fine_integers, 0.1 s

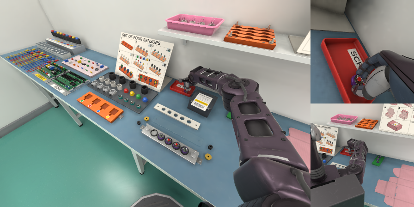R 683 -344 21, 0 0 -100, 96 -27 0, 21, tips 13 21 104, 21 55 106, 5 56 105, -9 36 47, -18 35 43. Base. Head -12 46. Camera 130 -19 519, 68 -14 -72, -21 -98 0
68296,-34404,2123,24992,19031,-39,2127,1323,2135,10421,2056,5482,10567,542,5562,10465,-889,3566,4716,-1832,3485,4290,0,0,0,-2086,8034

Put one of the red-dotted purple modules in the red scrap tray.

68335,-34374,2013,24997,19034,-45,2902,1316,1738,10418,2053,5891,10564,542,6069,10466,-907,3584,4697,-1795,3486,4282,4,-5,1,-2081,8035
